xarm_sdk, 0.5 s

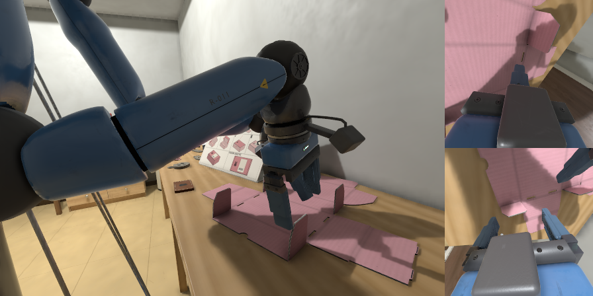R 428 -197 99, 23 7 -97, 93 27 24, 94. L 540 -110 55, 16 -54 -82, 24 -79 57, 0. Base. Camera 178 -442 264, 41 90 -18, 90 -42 -7
right.set_servo_cartesian([428.4, -197.2, 99.3, 166.0, 0.1, 106.4])
right.set_gripper_position(849)
left.set_servo_cartesian([539.7, -109.8, 54.7, 145.4, 0.0, 16.8])
left.set_gripper_position(0)
base.move(0.0, 0.0, 0.0)

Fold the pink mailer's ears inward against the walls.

right.set_servo_cartesian([431.9, -194.7, 53.2, 166.0, 0.1, 106.9])
left.set_servo_cartesian([545.7, -125.9, 9.9, 144.7, -0.1, 16.3])
left.set_gripper_position(2)
base.move(0.1, 0.0, 0.0)
